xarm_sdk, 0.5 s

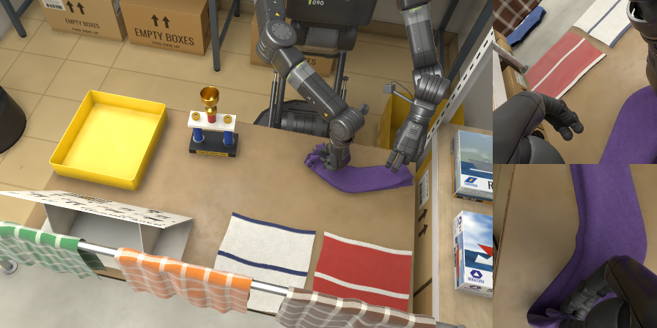R 503 35 32, -35 -54 -77, 41 64 -64, 1, tips 15 35 126, 23 51 126, 6 50 125, -10 43 56, -22 42 51. L 548 224 127, 0 0 -100, -96 28 0, 44, tips 15 -17 124, 24 -76 125, 6 -76 125, -10 -40 66, -21 -39 59. Base. Camera 1293 -112 1173, -53 -7 -84, -14 99 1
right.set_servo_cartesian([503.2, 35.0, 32.4, -139.9, -0.1, 147.3])
right.set_gripper_position(5)
right.move_thumb(15.0, 35.0, 125.8)
right.move_index(22.9, 50.8, 125.6)
right.move_middle(6.0, 50.2, 125.2)
right.move_ring(-10.0, 42.9, 56.1)
right.move_little(-22.0, 42.0, 50.9)
left.set_servo_cartesian([547.8, 224.0, 127.0, 179.8, 0.1, -106.2])
left.set_gripper_position(390)
left.move_thumb(15.4, -17.3, 124.2)
left.move_index(23.9, -76.3, 125.4)
left.move_middle(6.0, -76.5, 125.0)
left.move_ring(-9.9, -39.9, 66.0)
left.move_little(-21.1, -39.4, 59.1)
base.move(0.0, 0.0, 0.0)

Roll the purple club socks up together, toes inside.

right.set_servo_cartesian([512.9, 49.7, 32.3, -142.5, 0.0, 147.3])
right.set_gripper_position(0)
right.move_thumb(19.2, 73.8, 106.9)
right.move_index(19.3, 34.4, 117.9)
right.move_middle(4.5, 34.2, 115.7)
right.move_ring(-10.1, 43.1, 55.9)
right.move_little(-21.4, 41.4, 50.7)
left.set_gripper_position(392)
left.move_thumb(15.3, -17.0, 124.9)
left.move_ring(-9.9, -39.8, 66.0)
left.move_little(-21.5, -39.6, 58.6)
